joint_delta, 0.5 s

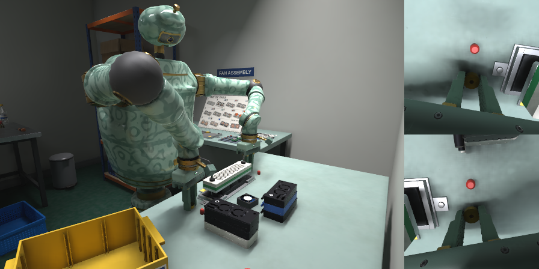R joints 108 30 -134 135 -134 68 -90, 307 -150 814, 1 0 -100, 2 -100 0, 23. L joints 97 53 -118 128 91 -78 88, 360 218 815, 0 -2 -100, -24 -97 2, 23. Torso joints 288. Base. Camera 671 -682 1179, -50 84 -22, 86 51 -1

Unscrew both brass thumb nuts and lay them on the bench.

R497498499497497499502515 L499500500500498500501515 B500500500
